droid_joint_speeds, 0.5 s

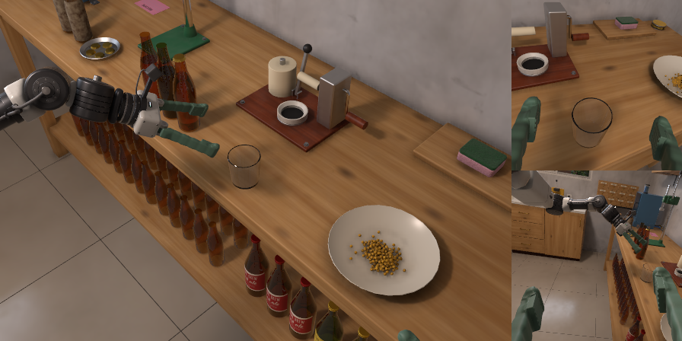R joints 44 66 -12 122 -50 42 -135, 423 -216 363, 2 98 -20, 95 5 30, 124. L joints 44 56 -17 96 -45 -10 -118, 686 411 181, 76 -42 -50, -48 -88 0, 124. Torso joints 533. Camera 209 -291 904, 46 53 -71, 74 -68 -2

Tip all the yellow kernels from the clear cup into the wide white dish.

done
